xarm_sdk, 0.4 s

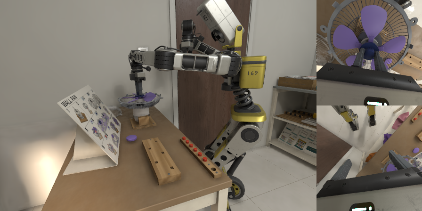R 275 48 343, 0 0 -100, 0 100 0, 110. L 529 226 196, 0 1 -100, -80 61 0, 29. Base. Camera 54 1016 371, 39 -88 -28, -92 -39 -6
right.set_servo_cartesian([275.2, 48.3, 343.1, 180.0, 0.0, -180.0])
right.set_gripper_position(850)
left.set_servo_cartesian([528.8, 225.7, 196.0, 179.9, 0.5, -127.3])
left.set_gripper_position(224)
base.move(0.0, 0.0, 0.0)

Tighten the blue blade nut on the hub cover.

right.set_servo_cartesian([275.2, 48.3, 342.8, 180.0, 0.0, -180.0])
left.set_servo_cartesian([528.7, 225.7, 195.9, 179.9, 0.5, -176.8])
left.set_gripper_position(1)
